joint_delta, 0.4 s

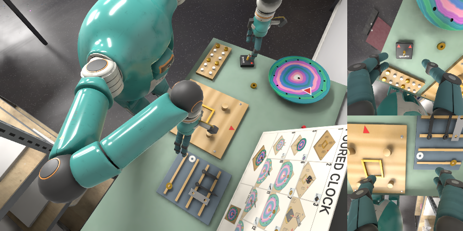R joints 123 92 -77 131 -68 89 -23, 381 -237 971, 1 1 -100, 0 -100 -1, 126, tips 0 -73 146, 12 72 147, -12 72 147. L joints 113 77 -70 118 -75 92 0, 443 202 946, 0 0 -100, 38 -92 0, 72, tips 0 45 145, 12 -44 146, -12 -44 146. Torso joints 389. Base. Camera 489 -436 1594, -27 33 -90, 88 46 -10

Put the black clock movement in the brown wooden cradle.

R500500500500500500500468t500515500i500480500m500480500 L489503497509491490502501t500500500i500501500m500501500 B500500500
